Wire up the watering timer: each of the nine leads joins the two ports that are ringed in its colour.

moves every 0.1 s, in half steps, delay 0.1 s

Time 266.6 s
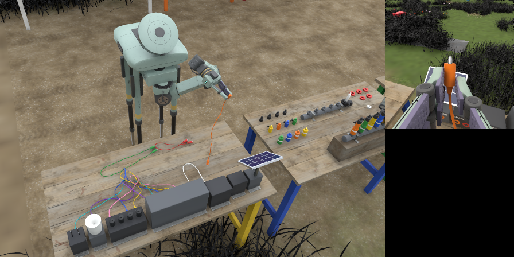C545 R559764577565531431427500431013e552807676

R500516500505500504500
R501520498506500505500
R501520498505500504500
R500518500505500504500
R500520500505500504500
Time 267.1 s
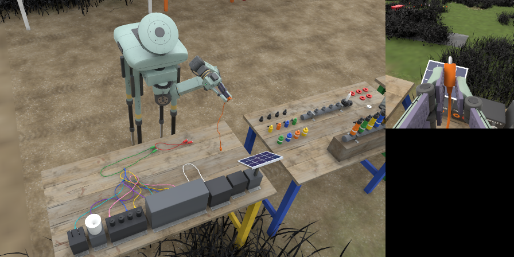C545 R559768577564536432427500431013e552808676

R500520500506500505500
R500522500506500505500e500500504
R504530506507498508500
R506546514512496512500
R515570528518494518500
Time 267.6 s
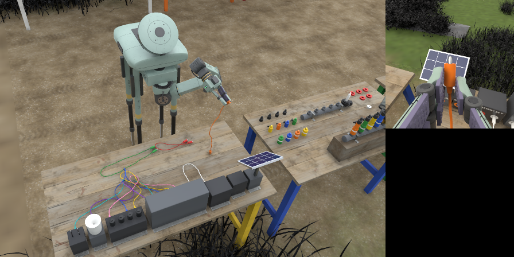C545 R559776578562544435428500431013e553809676

R522588542520490523500e508526524
R526600551523488527500e499512548
R526600551524488528500e493504555
R523598549524488528500e488496552
R522592546521488526500e492506543
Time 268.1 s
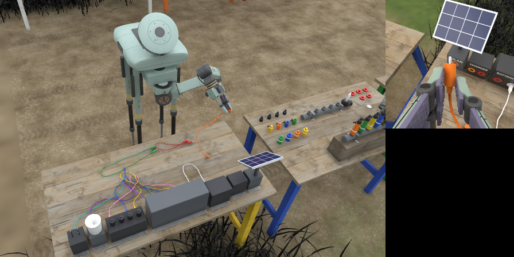C545 R566801589555568452435500424013e554814686

R517570537516490521500e497510530
R512548526511494514500e494500522
R505524513
hold
R500500500502500501500
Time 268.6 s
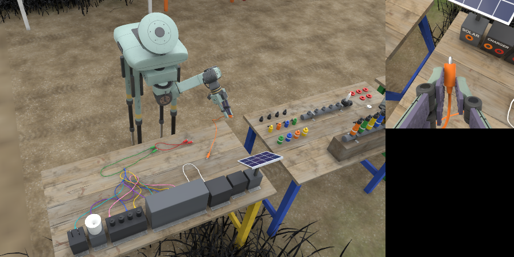C545 R569815597548580464440500420013e552814694

hold
hold
hold
hold
hold
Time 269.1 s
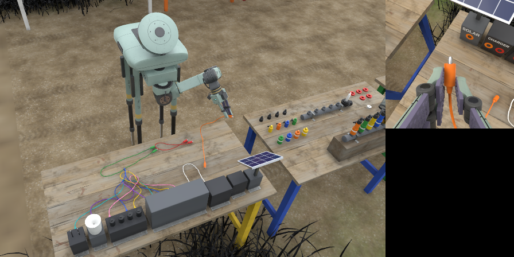C545 R569815597548580464440500420013e552814694

hold
hold
hold
hold
hold
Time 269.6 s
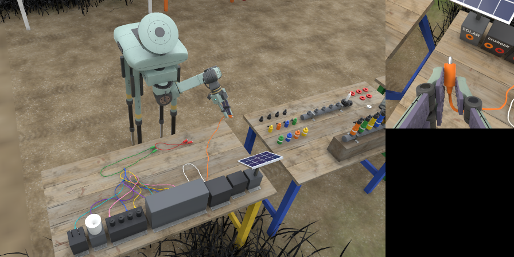C545 R569815597548580464440500420013e552814694

hold
hold
hold
hold
hold
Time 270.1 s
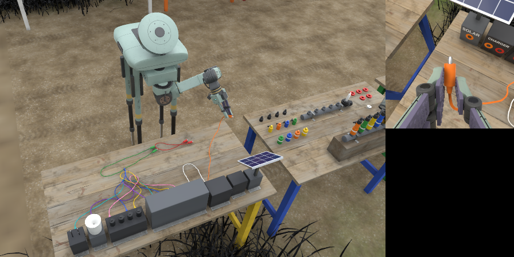C545 R569815597548580464440500420013e552814694

hold
hold
hold
hold
hold
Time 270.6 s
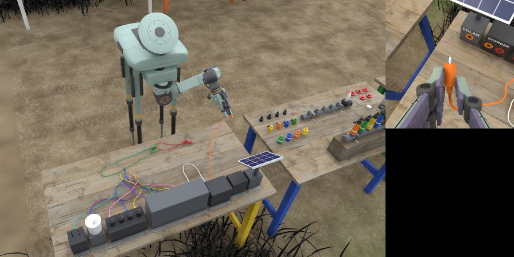C545 R569815597548580464440500420013e552814694

hold
hold
hold
hold
hold
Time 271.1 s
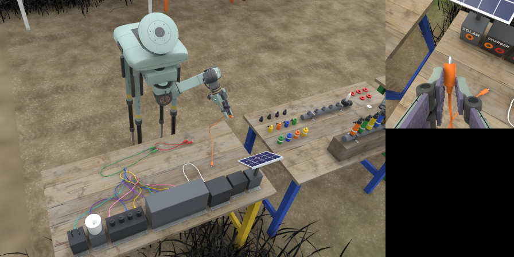C545 R569815597548580464440500420013e552814694

hold
hold
hold
hold
hold
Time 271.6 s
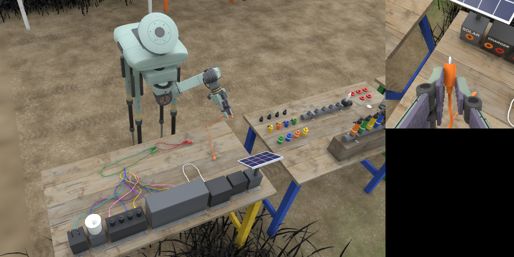C545 R569815597548580464440500420013e552814694

hold
hold
R509522491503506504500
R519548480505512509500
R531576468507518512500e519542485
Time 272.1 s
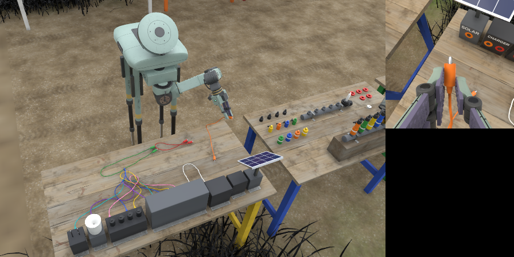C545 R570818595545582464438501422013e553815693

R537596460512522512500e520548477
R541608458515526514500e523558467
R544612457515526514500e521556461
R544614455517526515500e518552453
R544612455518526513500e515546447
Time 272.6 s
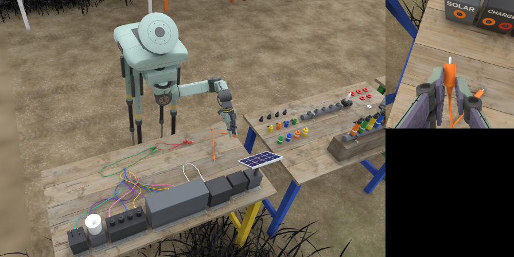C545 R581845584526591468422500437013e558829686

R545610453517526511500e512540439
R544606450515524510500e508538437
R543594443513520506500e505532427
R541580440509514504500e500524422
R532554444
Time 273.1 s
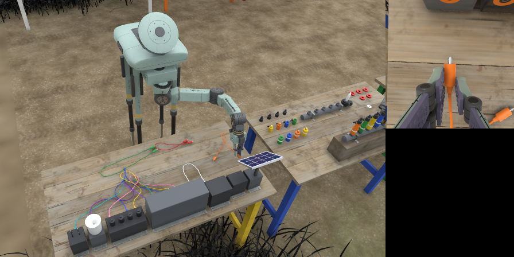C545 R593874570510597478410500456013e561840668

R522528460501502498500
R512510479
hold
hold
R498498499
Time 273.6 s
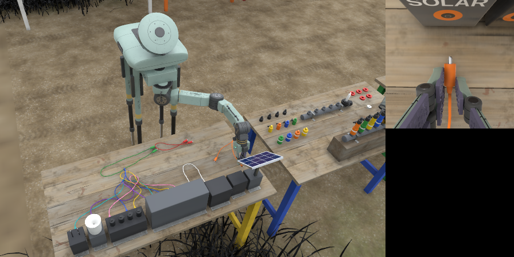C545 R597880563510597479409500458013e560843657

hold
hold
hold
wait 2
R511498483
R520500468
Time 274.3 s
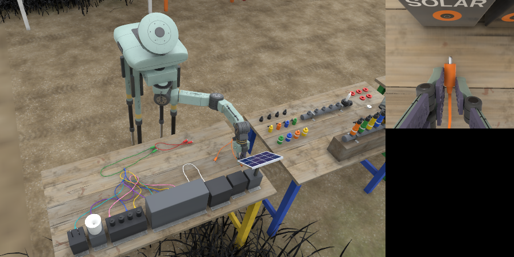C545 R597880563510597479409500458013e560842657

R521500466
R517500475
R514500480
R511500481500500500500
R508500484
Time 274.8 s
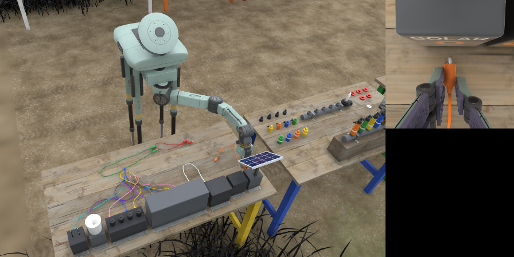C545 R601879555510597479409500458013e558841647

R505500485
R506500487
R506500487498500499500
R506500487496500498500
R507500486495500497500
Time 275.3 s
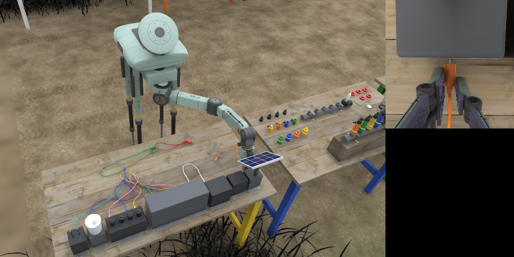C545 R603880551509597479409500458013e556840642

R508500484
R510500480495500496500
R510500480
R510500480
hold
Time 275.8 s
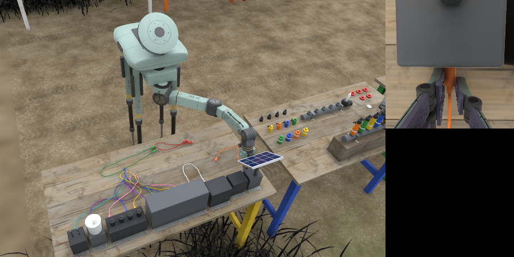C545 R604880550510597479409500458013e555840639

Re499494502
R504500493495500497500
R498500504496500498500
R497500505
hold
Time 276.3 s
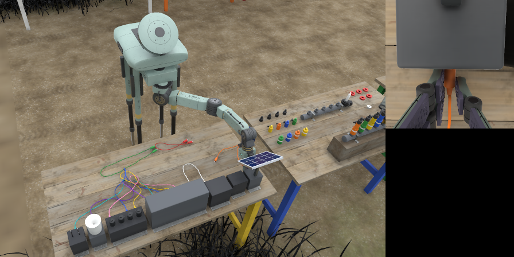C545 R604880549510597478409500458013e555840640

hold
R498498504502500501512
hold
hold
R500500500
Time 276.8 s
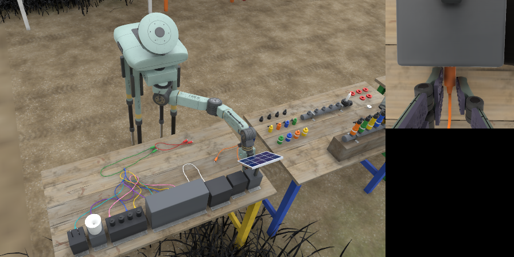C545 R604879550510597478409500458020e556840641

R500498500
R496482509
R490464520
R481452538502500501500
R475454550504500502500
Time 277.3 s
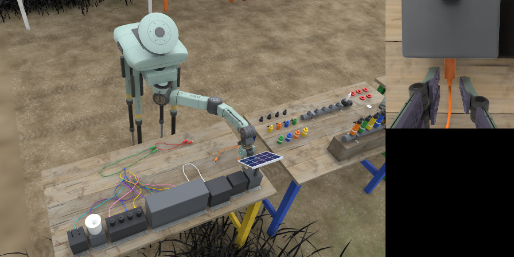C545 R603875552510597478409500458026e556838643

R478464545e510482543
R484474532503500504500
R492488516
hold
R500502500500500500500
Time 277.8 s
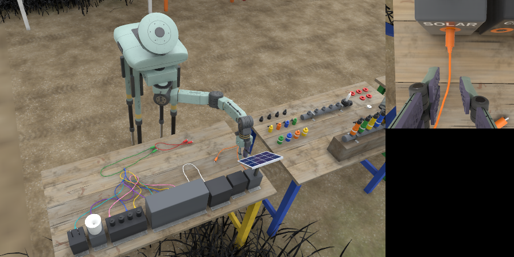C545 R598867562509598480409500458026e558835653

hold
R502500501
R499500502500502500500
R482502509501512498500
R463506517501526498500
R440510526501542498500
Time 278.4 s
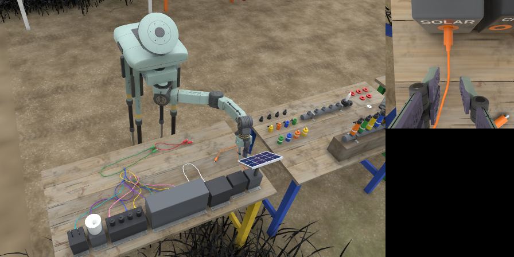C545 R596867563509598480408501461026e559835654

R423512534501556498500e508518555
R413514537502564496500e506518556
R405516543502568496500e504524555
R412514539502564496500e501526547
R423512534501556498500e500524536
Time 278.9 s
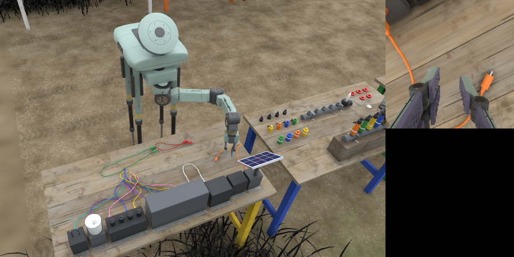C545 R576871572502598478401505511026e561841669

R440508526500544500500e499516524
R463504517500528500500
R480504508502514501500
hold
hold
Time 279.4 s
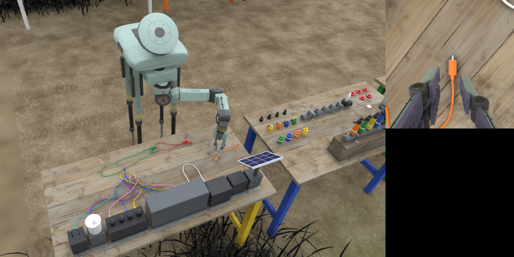C545 R562872579497598478411507544026e561845676

hold
hold
R500526500
R501552498
R503566499
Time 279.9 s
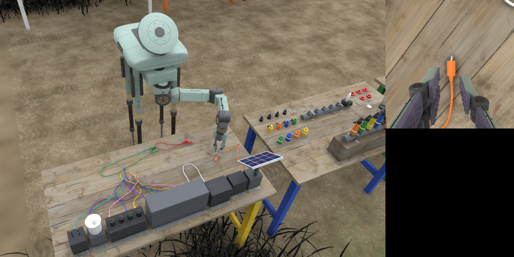C545 R562876579496598479411506544026e561846676

R503566499
R500554500500498500500e497526510
R498536499
R500518500
hold
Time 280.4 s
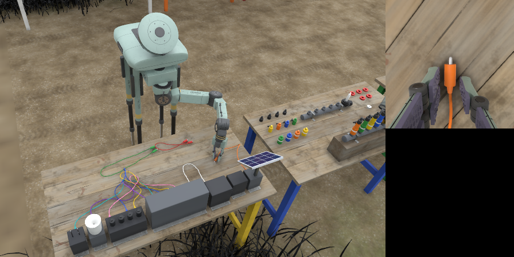C545 R563890578496598479410506544026e560855678

hold
R500502500500500500474
hold
hold
hold
hold
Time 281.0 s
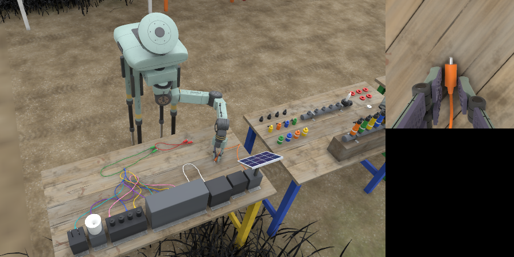C545 R563890578497598479410507544017e560855678

hold
hold
hold
R500488500
R500466500
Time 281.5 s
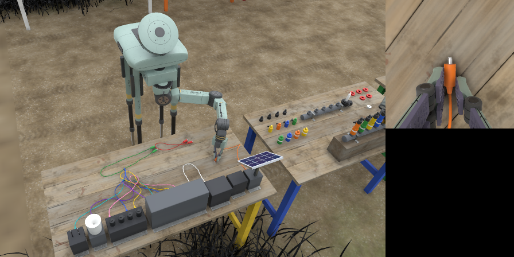C545 R563890578497598479410506544014e560855678

R505442494500490500500
R512424484501472503500e504450478
R519434474500452504500e503452470
R526458466498436504500
R529486459498430504500e500474464
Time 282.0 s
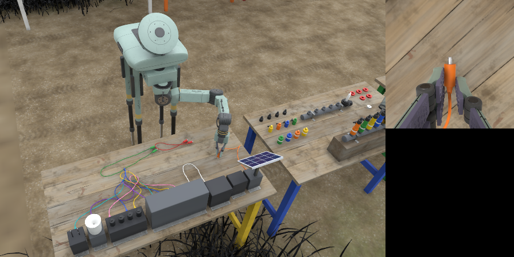C545 R565875575499598479403504525013e561846673

R532500453497428505500
R537510447496432503500
R541520435497444501500
R535528437497464501500
R525528450498484499500e494502457
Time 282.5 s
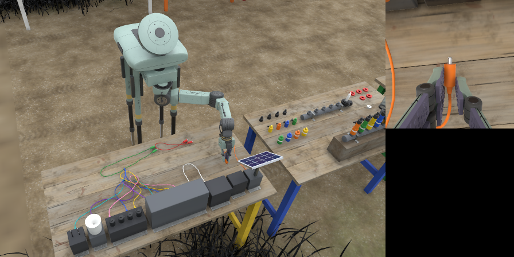C545 R574876561508597479407500464014e560842660

R514518471
R505506489
hold
hold
hold
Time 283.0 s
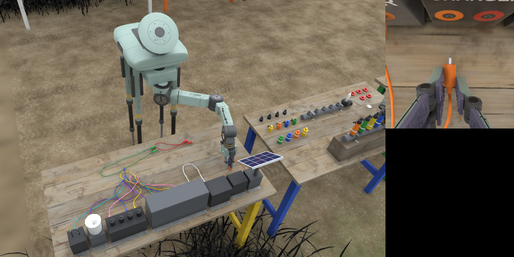C545 R577879554510597479409500458014e559843653

hold
hold
R502502501
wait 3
R508500484
R517500466
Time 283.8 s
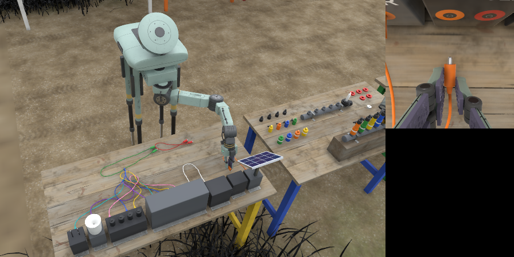C545 R578880554510597479409500458014e559843653

R519500462502500501500
R517500470
R512498479
R509500482
R508500484
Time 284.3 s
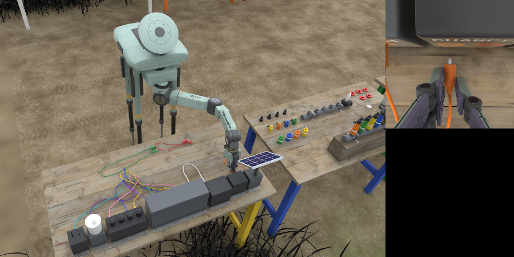C545 R582880546509598480409500458014e557842644

R507500486
R506500487498500499500
R504500487
R505500489496500498500
R506502487495500497500
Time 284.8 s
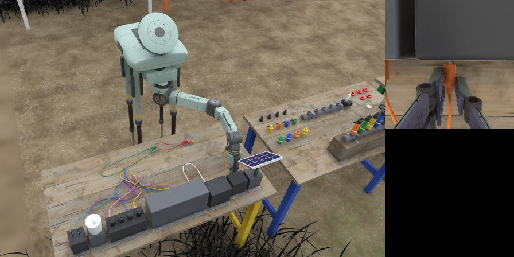C545 R584880542510597479409500458014e555841640

R508502484
R509500482496500498500
R509500482
R510502480e495496491
Re498494495
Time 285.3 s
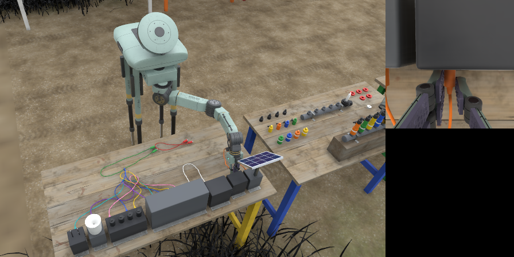C545 R584879540509597479409500458014e554841638

R509504487
R504504497
R499504506498498499500
R498502508
hold
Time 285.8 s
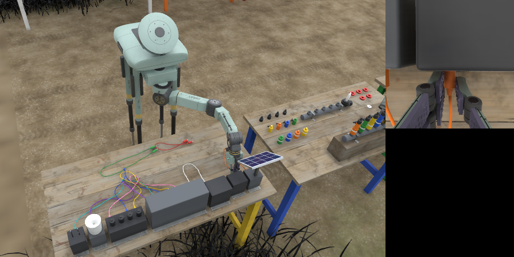C545 R584879540510597478409500458013e555841639

hold
R499502506502500501512
hold
hold
hold
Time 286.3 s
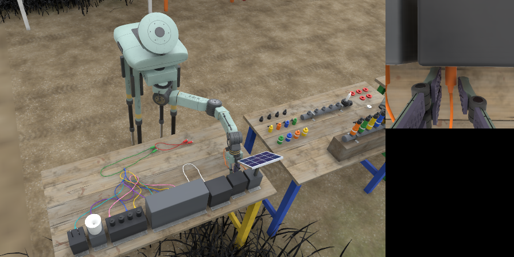C545 R584880541510597478409500458025e555841640

R496490503
R492472512
R487456527502500501500
R478450545504500502500
R476458548504500502500e509478545
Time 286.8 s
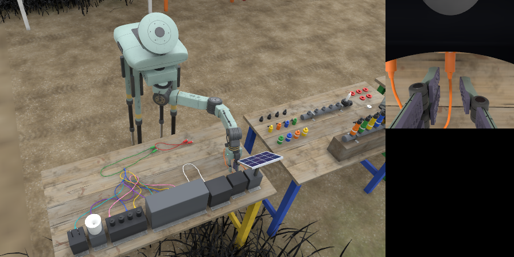C545 R582873545510597479409500458026e556839642

R480468541504500502500
R488480525
R496492509
hold
R500502500
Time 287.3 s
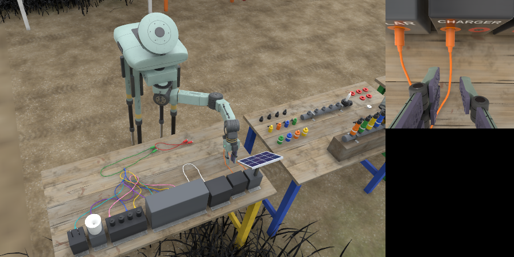C545 R579867553509598480409500458026e558835649

hold
R491502509500494500500
R476502522500482500500
R456504539502468501500
R437506556503456499500e508496548
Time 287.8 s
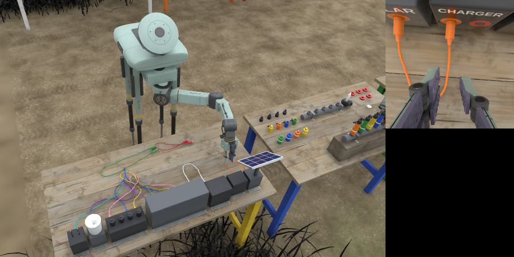C545 R575867556511598482414500449026e558836652

R425506566503448499500e505482554
R415506574503440499500e500464554
R412506575504438502500e493440555
R410508578504436502500e488432547
R412508579505436503500e490454535
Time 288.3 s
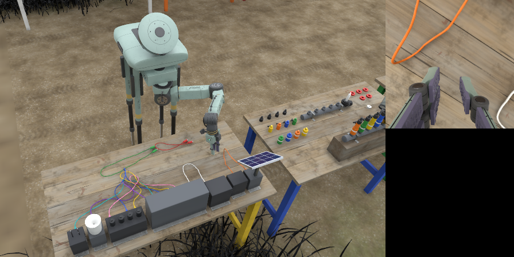C545 R554869575520598491451502413026e559828666

R409510580505436504500e491470527
R410508578505436504500e492474525
R408508578503436504500e490472520
R416506572504440502500e489472517
R423506567505446504500e489474517
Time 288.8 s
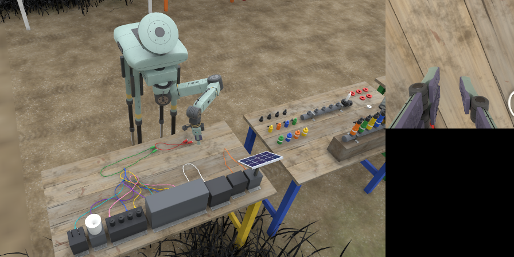C545 R530871597519598505507504400026e557819675

R437506556505454504500
R455504538503468504500
R472502522501480503500
R488500510
R496500503
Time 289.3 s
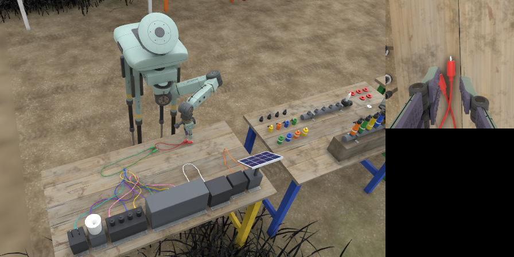C545 R517873608515598512538506408026e554814678

hold
hold
hold
R513518506500498500500
R528536511
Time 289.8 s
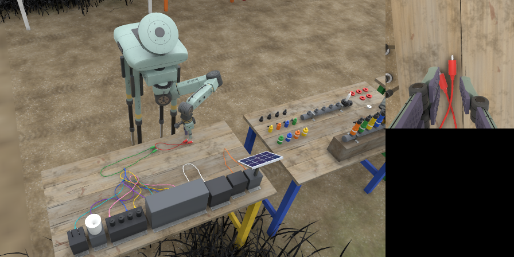C545 R517873608514598512538506408026e554814678

R533552514500498500500
R531558515500496500500
R520556510
R505546503
R491526496
